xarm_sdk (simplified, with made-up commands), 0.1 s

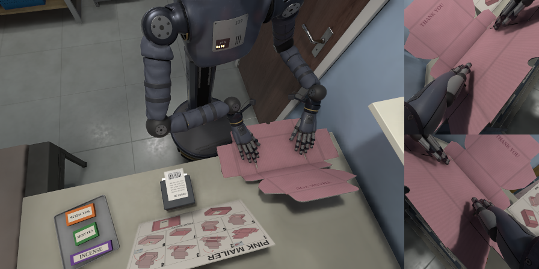R 385 20 797, 10 2 -99, 98 16 10, 31, tips 55 104 74, 27 143 96, 4 156 99, -17 145 97, -39 120 89. L 435 285 798, 9 -5 -99, -86 51 -10, 31, tips 55 -104 74, 27 -145 96, 4 -156 99, -18 -145 97, -39 -123 85. Base. Camera 634 -320 1739, -35 17 -92, 36 93 4
right.set_servo_cartesian([384.9, 19.8, 797.3, 174.1, -0.2, 99.4])
right.set_gripper_position(272)
right.move_thumb(55.0, 103.9, 74.2)
right.move_index(26.5, 143.5, 96.4)
right.move_middle(4.1, 155.8, 98.7)
right.move_ring(-17.5, 145.4, 96.8)
right.move_little(-39.3, 120.2, 88.6)
left.set_servo_cartesian([434.9, 285.5, 797.7, -174.1, 0.4, -120.6])
left.set_gripper_position(273)
left.move_thumb(55.0, -104.2, 74.2)
left.move_index(26.8, -144.5, 96.0)
left.move_middle(4.0, -155.7, 99.3)
left.move_ring(-17.7, -145.3, 97.3)
left.move_little(-39.5, -123.1, 84.8)
base.move(0.0, 0.0, 0.0)

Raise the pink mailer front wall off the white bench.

right.set_servo_cartesian([384.8, 19.9, 794.2, 175.0, -0.2, 99.4])
right.set_gripper_position(253)
right.move_thumb(55.2, 103.7, 74.2)
right.move_index(26.5, 142.9, 97.3)
right.move_middle(5.1, 151.8, 103.7)
right.move_ring(-17.5, 144.9, 97.4)
right.move_little(-39.9, 122.6, 85.5)
left.set_servo_cartesian([434.8, 285.6, 794.6, -174.9, 0.3, -120.7])
left.set_gripper_position(257)
left.move_thumb(54.7, -103.9, 74.5)
left.move_index(26.7, -143.1, 96.4)
left.move_middle(4.1, -152.4, 102.5)
left.move_ring(-18.4, -144.7, 97.7)
left.move_little(-39.8, -123.0, 84.5)
